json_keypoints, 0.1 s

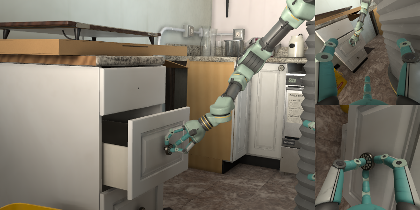R 444 -526 120, 66 -45 -60, 4 -78 63, 28, tips 0 -13 142, 21 12 142, -27 9 147. L 343 81 242, -25 -97 -7, -96 24 12, 142, tips 0 82 147, 71 -41 147, -71 -41 147. Camera 1203 719 480, -48 -87 -13, -87 48 2
{"right": {"points": [365.4, -471.6, 192.1, 443.2, -506.8, 104.4, 445.3, -544.4, 134.8], "thumb": [0.0, -13.3, 141.8], "index": [21.4, 12.3, 142.4], "middle": [-27.0, 9.4, 146.5]}, "left": {"points": [372.3, 196.9, 250.9, 264.5, 100.3, 252.5, 420.7, 61.7, 232.5], "thumb": [0.0, 82.0, 146.6], "index": [71.1, -41.1, 146.5], "middle": [-71.1, -41.0, 146.5]}}

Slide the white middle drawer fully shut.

{"right": {"points": [405.2, -522.5, 188.2, 477.6, -569.0, 103.0, 480.0, -594.0, 125.2], "thumb": [0.0, -13.1, 141.7], "index": [9.3, 5.0, 139.9], "middle": [-7.6, 4.4, 138.9]}, "left": {"points": [372.8, 196.3, 250.9, 264.9, 99.7, 252.3, 421.1, 61.1, 232.3]}}
